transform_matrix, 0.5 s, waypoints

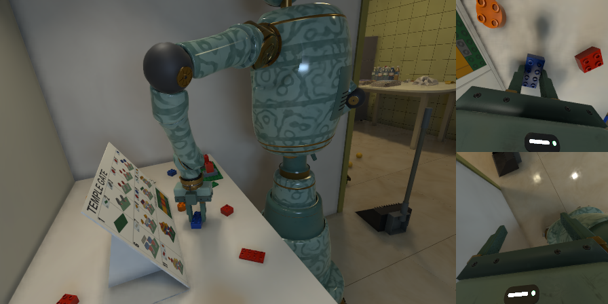R 26 -335 732, -34 -30 -89, -62 78 -3, 110. L 166 442 780, 0 1 -100, -86 -51 -1, 30. Base. Camera -290 874 1240, 55 -75 -37, -83 -56 -8
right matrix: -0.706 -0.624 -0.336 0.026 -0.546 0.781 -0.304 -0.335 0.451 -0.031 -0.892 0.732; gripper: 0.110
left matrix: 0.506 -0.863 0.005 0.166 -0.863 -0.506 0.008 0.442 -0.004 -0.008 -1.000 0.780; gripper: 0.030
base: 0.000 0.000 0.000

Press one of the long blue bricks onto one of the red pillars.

right matrix: -0.706 -0.624 -0.336 0.026 -0.546 0.781 -0.303 -0.334 0.451 -0.031 -0.892 0.732
left matrix: 0.497 -0.868 0.006 0.171 -0.868 -0.497 0.009 0.433 -0.005 -0.010 -1.000 0.821; gripper: 0.021
base: 0.000 0.001 0.000
